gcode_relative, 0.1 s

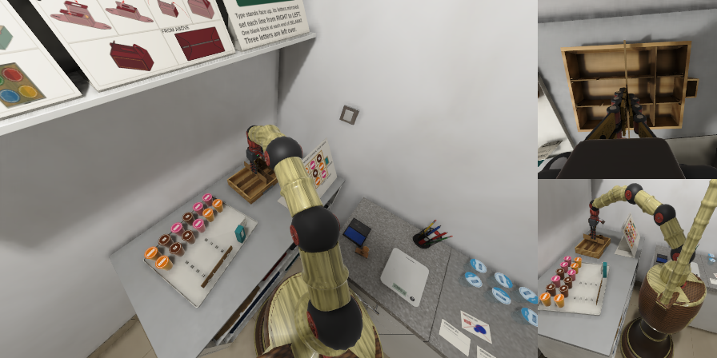R 819 2 938, 6 3 -100, 46 -89 0, 2. Base. Camera 56 167 1748, 62 -21 -76, -32 -95 0

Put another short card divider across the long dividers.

G91 G1 X0.3 Y0.0 Z-5.4 A0.0 B0.0 C0.0 S0.0
